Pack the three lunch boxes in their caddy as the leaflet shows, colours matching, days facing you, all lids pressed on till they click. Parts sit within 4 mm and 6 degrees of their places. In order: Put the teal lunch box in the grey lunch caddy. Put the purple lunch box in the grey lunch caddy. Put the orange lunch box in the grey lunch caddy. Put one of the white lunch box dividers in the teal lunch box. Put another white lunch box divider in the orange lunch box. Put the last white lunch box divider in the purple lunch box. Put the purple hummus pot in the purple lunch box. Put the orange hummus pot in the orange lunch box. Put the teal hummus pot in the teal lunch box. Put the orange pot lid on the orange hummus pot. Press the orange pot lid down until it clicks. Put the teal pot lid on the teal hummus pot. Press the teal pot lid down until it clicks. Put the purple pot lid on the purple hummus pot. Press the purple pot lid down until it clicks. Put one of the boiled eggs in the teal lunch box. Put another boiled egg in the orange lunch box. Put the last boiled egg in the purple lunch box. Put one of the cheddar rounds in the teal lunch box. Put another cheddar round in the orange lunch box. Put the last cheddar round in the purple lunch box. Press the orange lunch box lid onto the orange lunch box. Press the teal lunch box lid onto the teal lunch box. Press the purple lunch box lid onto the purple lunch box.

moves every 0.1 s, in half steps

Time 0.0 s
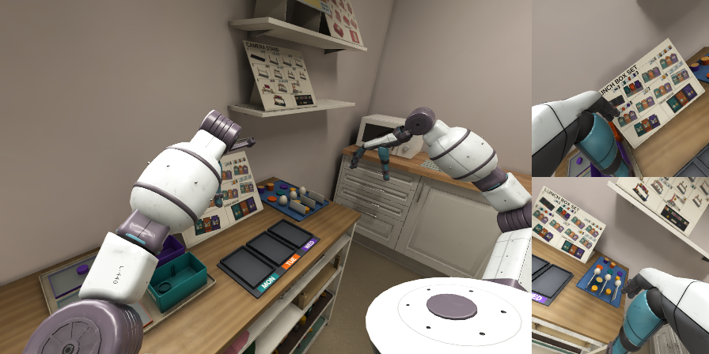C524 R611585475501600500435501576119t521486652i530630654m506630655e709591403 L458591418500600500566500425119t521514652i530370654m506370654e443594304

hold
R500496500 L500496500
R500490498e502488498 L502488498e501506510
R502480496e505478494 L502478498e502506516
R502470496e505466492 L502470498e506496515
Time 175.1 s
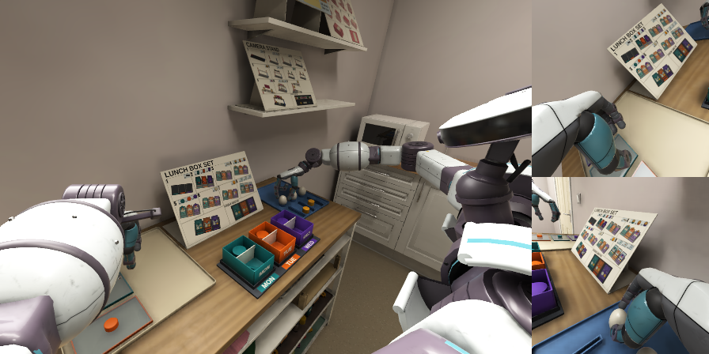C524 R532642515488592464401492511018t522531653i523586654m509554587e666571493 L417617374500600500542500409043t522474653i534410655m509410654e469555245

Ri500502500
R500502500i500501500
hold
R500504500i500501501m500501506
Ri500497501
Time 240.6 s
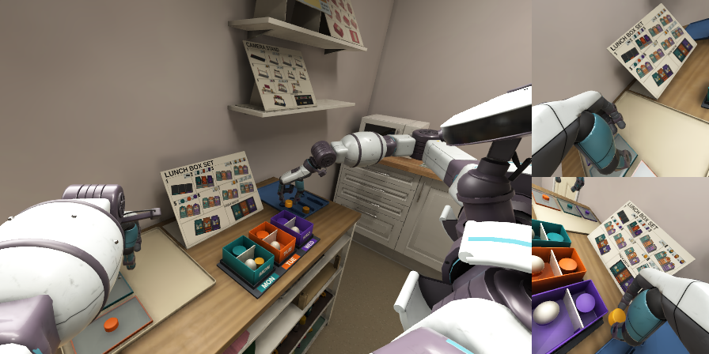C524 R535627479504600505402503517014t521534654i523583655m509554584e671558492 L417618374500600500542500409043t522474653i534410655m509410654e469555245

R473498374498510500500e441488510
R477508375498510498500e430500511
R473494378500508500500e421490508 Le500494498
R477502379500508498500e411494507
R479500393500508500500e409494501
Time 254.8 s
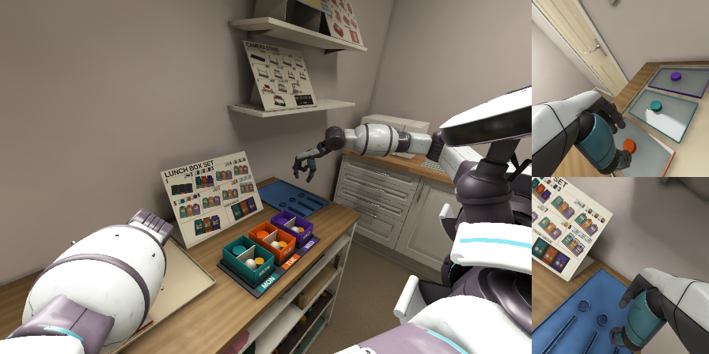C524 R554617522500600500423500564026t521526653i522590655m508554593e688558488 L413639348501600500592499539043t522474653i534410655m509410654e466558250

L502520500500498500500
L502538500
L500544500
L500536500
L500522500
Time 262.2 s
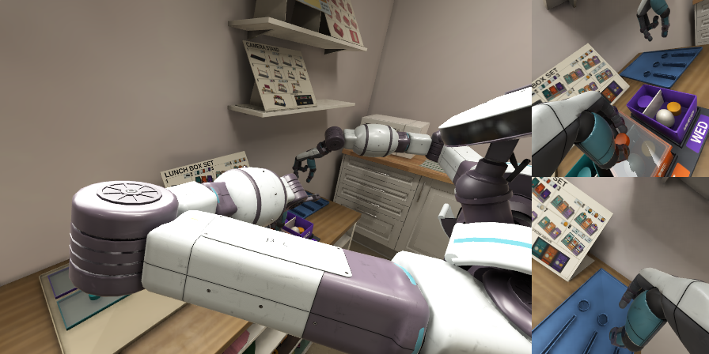C524 R554617522500600500423500564026t521526653i522590655m508554593e688558488 L514632430502600502543501410020t522463653i534423655m509422654e459550314

hold
L500502500
L500506500
hold
hold
Lt500496499i500503499m500502499
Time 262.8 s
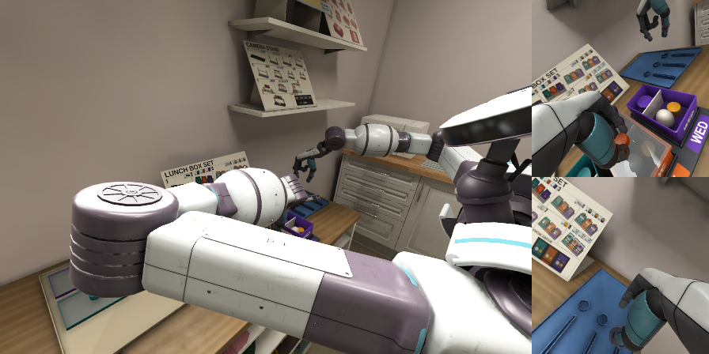C524 R554617522500600500423500564026t521526653i522590655m508554593e688558488 L514632430501600502543501410022t521464653i534422655m509422654e459550314

Lt500501500i500501500m500501500
Li500499500m500499500
L500500500t500501500
Lt500501500i500499500m500499500
Lt500501500i500498500m500498500
Lt500505500i499494500m500494500
Lt500508500i499490500m500490500
Lt500508500i500492500m500493500
hold
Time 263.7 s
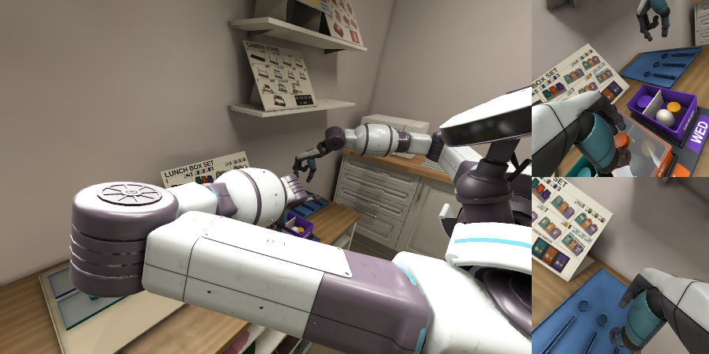C524 R554617522500600500423500564026t521526653i522590655m508554593e688558488 L514632430501600502543501410039t521472653i533412655m509412654e459550314

Lt500502500
Lt500499500
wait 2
L500498500
L500496500
L500494500
L500490500
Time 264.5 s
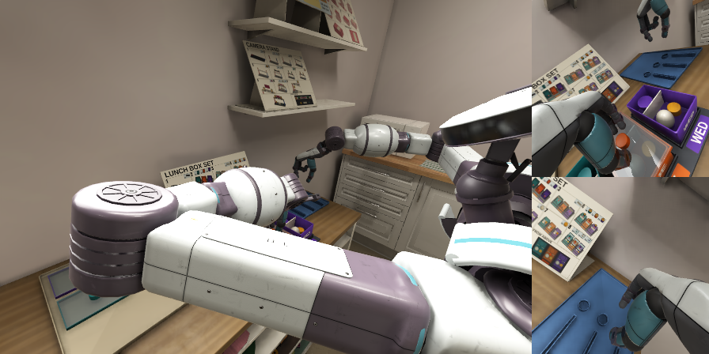C524 R554617522500600500423500564026t521526653i522590655m508554593e688558488 L514631430501600502543501410041t521473653i534411655m509412654e459550314

L498480500e502478498
L498466500
L492464495500498500500t500502500i500499499m500498500
L479472490498492500500
L456484479498484500500i500499500
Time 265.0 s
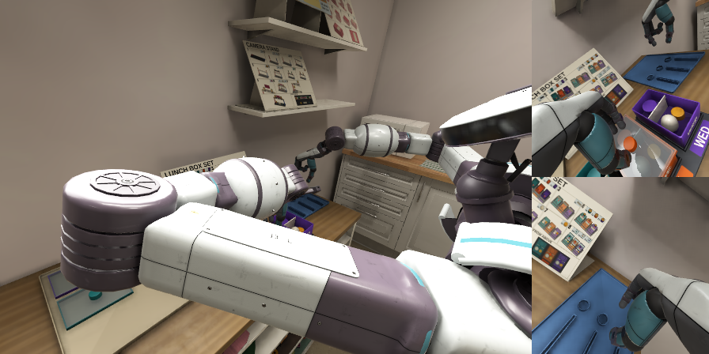C524 R554617522500600500423500564026t521526653i522590655m508554593e688558488 L512624429501600502545501411043t521474653i534411654m509410654e459545311

L429492466500476500500e495498447
L410498456500470500500e493502431
L397498449500464500500e496506427
L391498446498462500500e498508427
L389498448498460502500e501502436
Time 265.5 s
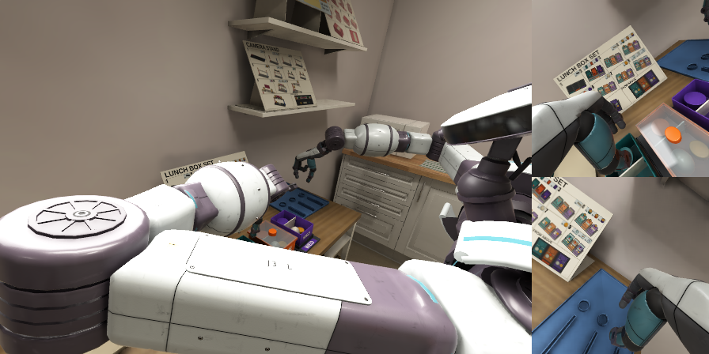C524 R554617522500600500423500564026t521526653i522590655m508554593e688558488 L492622419501600502566501425044t521474653i534410655m509410654e458546293

L389500448498460502500e502502440
L391500448498462502500e502506440
L389502448500462502500e504508446
L389506446498462502500e504510458
L389506448498460502500e504506462
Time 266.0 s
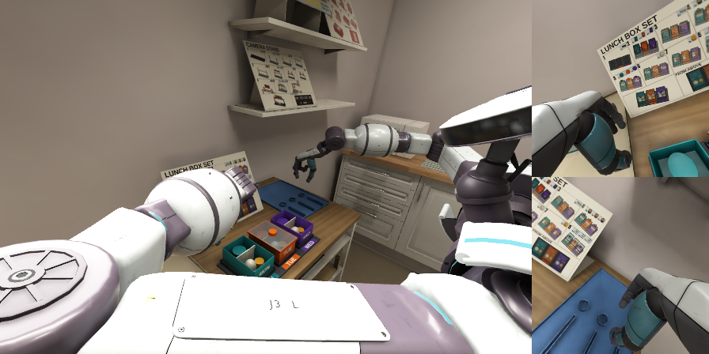C524 R554617522500600500423500564026t521526653i522590655m508554593e688558488 L462623404501600502588500453044t521474653i534410655m509410654e459548278

L391512448498460500500e503512468
L391514450498462502500e503510474
L389516450498462502500e502510480
L389518448498462502500e501510486
L391522448498460502500e499512492
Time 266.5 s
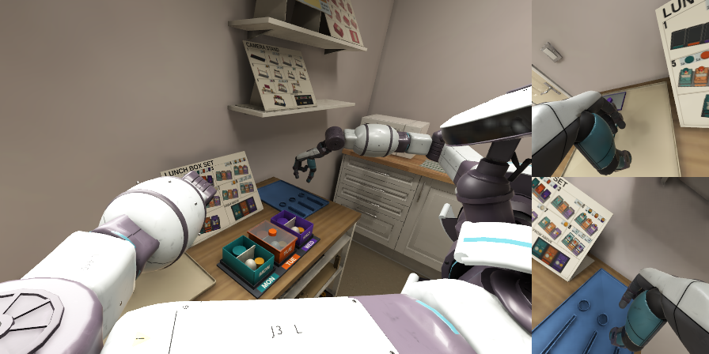C524 R554617522500600500423500564026t521526653i522590655m508554593e688558488 L430627388501600501600499490044t521474653i534410655m509410654e460551271

L391522450500460502500e498510500
L391522450500462502500e497510506
L392524452498464502500e497508512
L398522455498464502500
L412518461498468502500
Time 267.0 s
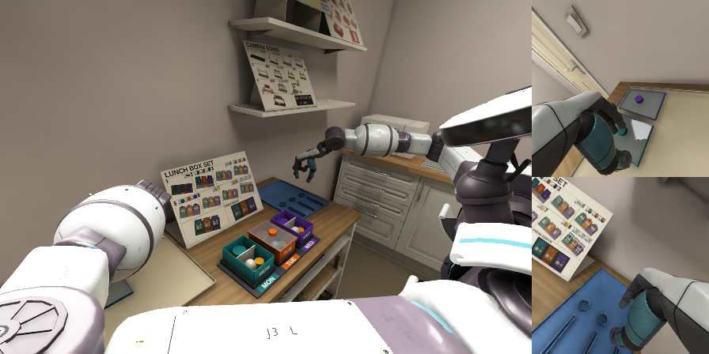C524 R554617522500600500423500564026t521526653i522590655m508554593e688558488 L404632375501600501598498522044t521474653i534410655m509410654e460554272

L431518469500476502500
L450520479500484502500
L471528489498490502500e496508518
L486524497500494502500e499500510
L496512500500498502500e500502502
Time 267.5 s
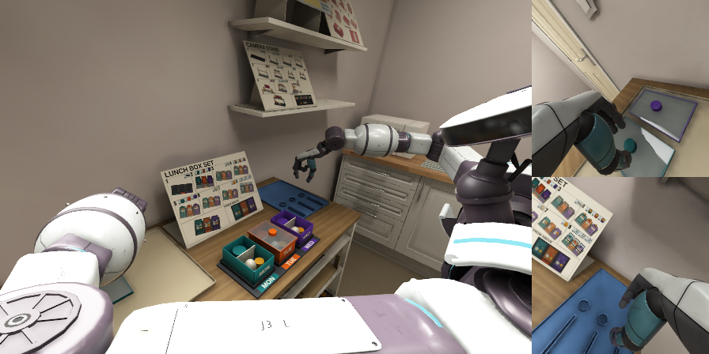C524 R554617522500600500423500564026t521526653i522590655m508554593e688558488 L390638368501600500592499539044t521474653i534410655m509410654e459556275

hold
hold
hold
L500500500
hold
hold
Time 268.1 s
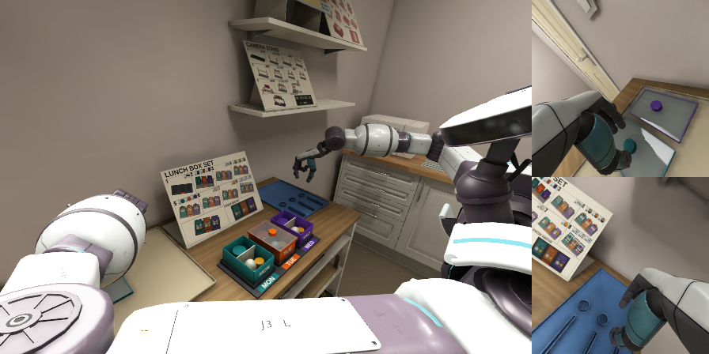C524 R554617522500600500423500564026t521526653i522590655m508554593e688558488 L390638368501600500592499539044t521474653i534410655m509410654e459557275

L500502500
hold
hold
hold
L500520502
L500538502
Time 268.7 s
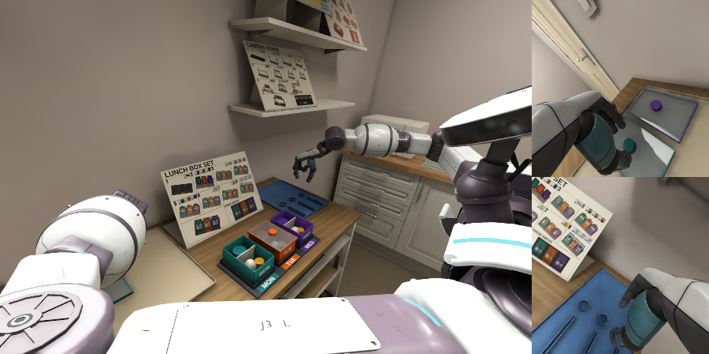C524 R554617522500600500423500564026t521526653i522590655m508554593e688558488 L390640368501600500592499539044t521474653i534410655m509410654e459557276

L500544500
L498534500e499506506
L500522500
hold
hold
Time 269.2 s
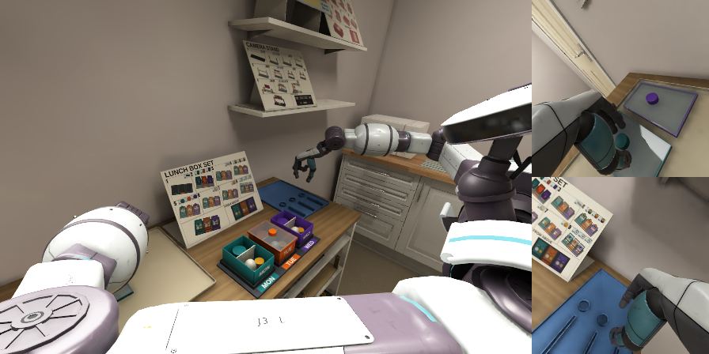C524 R554617522500600500423500564026t521526653i522590655m508554593e688557488 L389647368501600500592499539044t521474653i534410655m509410654e458560277

Lt500498500i500502500m500502500
Lt500495500i500506500m500505500
Lt500492500i500509500m500508500
Lt500490500i500510500m500510500
Lt500490500i500511500m500511500
